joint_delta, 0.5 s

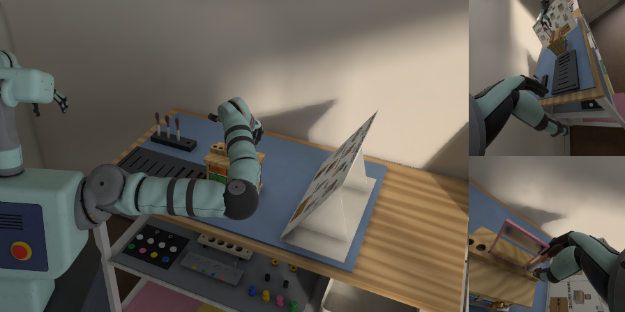R joints 142 128 -116 114 93 -81 76, 463 -539 992, 13 2 -99, 81 -58 10, 26, tips 12 20 105, 20 59 106, 5 59 105. L joints 91 63 -47 98 133 -84 6, 541 102 1017, 2 -9 -100, -26 96 -9, 69, tips 12 1 105, 18 -80 105, 3 -80 105. Torso joints 145. Base. Camera -749 -574 1799, 82 5 -58, 8 -100 2

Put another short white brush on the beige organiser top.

R500459590458592407507499t500500500i500500500m500501500 L500500500500500500500499t500500500i500500500m501501499 B500500500
